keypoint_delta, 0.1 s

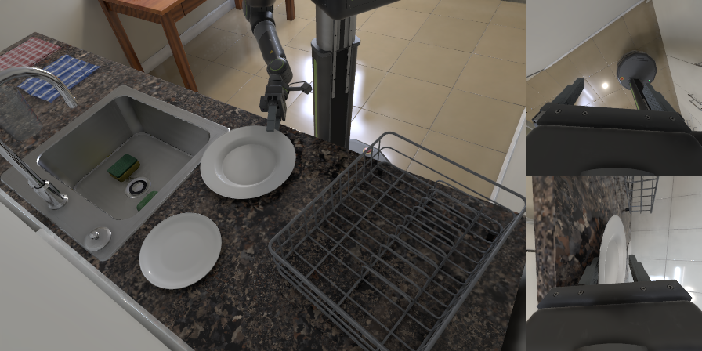R -65 678 700, -16 28 -95, -5 -96 -27, 52. L 618 431 897, 0 100 0, -94 0 -35, 110. Camera 719, -10 77 63, 99 13 0

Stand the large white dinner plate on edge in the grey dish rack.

R500500500498461489502538510 L500500500
